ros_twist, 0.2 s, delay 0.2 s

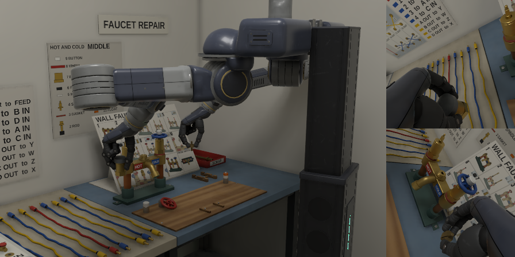R 428 -216 992, 1 1 -100, 89 45 1, 12, tips 15 33 124, 23 59 125, 6 60 126, -10 42 56, -22 42 51. L 443 161 1006, 0 0 -100, -99 -13 0, 22, tips 15 -28 125, 24 -65 126, 6 -65 125, -10 -43 56, -22 -42 51. Base. Camera -394 1159 1380, 50 -84 -20, -86 -51 0

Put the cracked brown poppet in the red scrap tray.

right_twist: {linear: {x: -0.050, y: -0.227, z: -0.048}, angular: {x: 0.01, y: -0.01, z: -0.30}}
right_gripper: {position: 0.000}
right_thumb: {thumb_x: -0.006, thumb_y: 0.001, thumb_z: 0.000}
right_index: {index_x: 0.000, index_y: 0.000, index_z: 0.000}
right_middle: {middle_x: 0.000, middle_y: 0.000, middle_z: 0.000}
right_ring: {ring_x: -0.002, ring_y: 0.006, ring_z: -0.006}
right_little: {little_x: 0.000, little_y: 0.000, little_z: 0.000}
left_twist: {linear: {x: 0.000, y: 0.000, z: 0.000}, angular: {x: 0.00, y: 0.00, z: 0.00}}
left_gripper: {position: 0.007}
left_thumb: {thumb_x: 0.000, thumb_y: 0.000, thumb_z: 0.000}
left_index: {index_x: 0.000, index_y: 0.000, index_z: 0.000}
left_middle: {middle_x: 0.000, middle_y: 0.000, middle_z: 0.000}
left_ring: {ring_x: 0.000, ring_y: 0.000, ring_z: 0.000}
left_little: {little_x: 0.000, little_y: 0.000, little_z: 0.000}
cmd_vel: {linear: {x: 0.000, y: 0.000}, angular: {z: 0.00}}
